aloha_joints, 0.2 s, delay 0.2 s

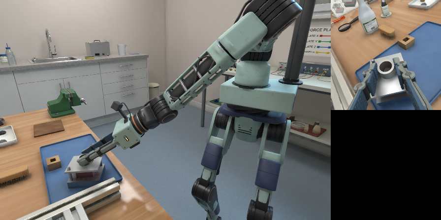R joints -19 71 -47 107 18 -25 -134, 610 -332 93, 55 -67 -51, -77 -63 0, 35. Torso joints 370. Camera 915 176 447, -77 -53 -36, -56 83 -2
[-0.330, 1.234, -0.818, 1.875, 0.306, -0.439, -2.338, 0.25, 0.370]

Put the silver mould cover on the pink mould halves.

[-0.328, 1.251, -0.814, 1.867, 0.313, -0.444, -2.332, 0.19, 0.370]
